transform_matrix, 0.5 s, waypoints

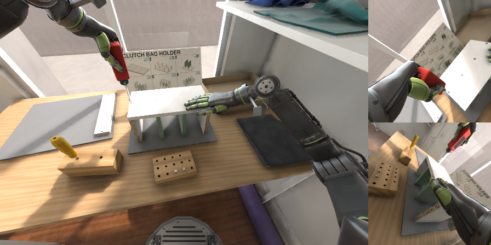R 479 -102 136, 7 22 -97, 23 95 23, 30, tips 55 104 74, 27 144 97, 4 155 100, -18 145 97, -40 123 85. L 531 218 331, 1 -5 -100, -98 20 -2, 26, tips 39 -27 122, 15 -73 125, 3 -64 124, -12 -60 121, -28 -64 109. Base. Head 0 47. Camera 96 0 525, 68 0 -73, 0 -100 0
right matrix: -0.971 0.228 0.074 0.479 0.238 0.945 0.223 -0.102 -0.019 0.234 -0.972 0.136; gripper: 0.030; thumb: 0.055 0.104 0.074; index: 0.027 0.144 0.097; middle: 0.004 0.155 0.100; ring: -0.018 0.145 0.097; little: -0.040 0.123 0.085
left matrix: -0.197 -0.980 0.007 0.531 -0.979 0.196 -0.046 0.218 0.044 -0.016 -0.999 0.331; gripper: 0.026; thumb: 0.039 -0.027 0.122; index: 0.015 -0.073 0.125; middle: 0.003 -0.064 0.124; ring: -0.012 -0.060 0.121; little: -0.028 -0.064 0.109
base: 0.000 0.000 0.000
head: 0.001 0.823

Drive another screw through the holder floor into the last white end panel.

right matrix: -0.974 0.227 0.022 0.476 0.228 0.967 0.117 -0.106 0.005 0.119 -0.993 0.114; gripper: 0.016; index: 0.027 0.133 0.107; middle: 0.007 0.127 0.123; ring: -0.018 0.141 0.101
left matrix: -0.236 -0.972 -0.015 0.531 -0.971 0.237 -0.035 0.218 0.037 0.006 -0.999 0.317; gripper: 0.011; thumb: 0.024 -0.069 0.102; index: 0.020 -0.043 0.116; middle: 0.004 -0.054 0.120; ring: -0.012 -0.058 0.120; little: -0.027 -0.064 0.109
head: -0.001 0.822
